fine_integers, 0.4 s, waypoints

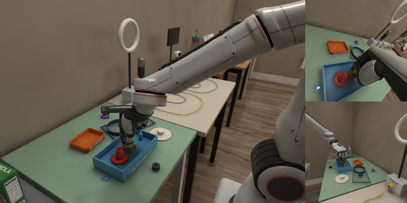R 518 -23 74, 7 1 -100, 71 -71 4, 6, tips 21 52 176, 33 79 178, 9 81 177, -15 61 79, -31 59 73. Camera 167 475 527, 41 -80 -43, -88 -47 4
51760,-2279,7378,28865,11976,1057,646,2120,5198,17625,3330,7878,17761,898,8069,17714,-1476,6099,7943,-3141,5946,7250

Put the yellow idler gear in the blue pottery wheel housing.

51812,-2257,6521,28856,11984,1062,0,2327,6313,17273,3228,7234,17561,868,7486,17430,-1510,6150,7899,-3078,5937,7257
